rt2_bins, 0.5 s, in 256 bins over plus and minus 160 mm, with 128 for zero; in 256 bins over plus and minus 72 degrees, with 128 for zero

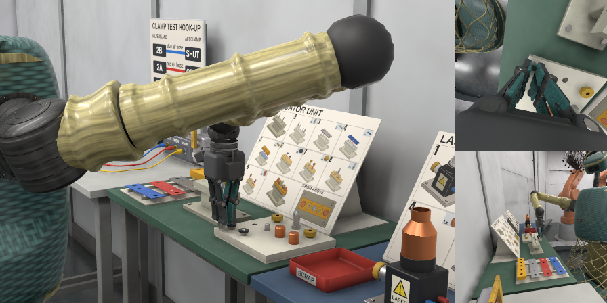R 551 -118 59, 0 0 -100, 98 -17 0, 11. Camera -411 -1201 520, 65 73 -21, 74 -67 0

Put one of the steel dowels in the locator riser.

0 128 129 149 128 128 128 240
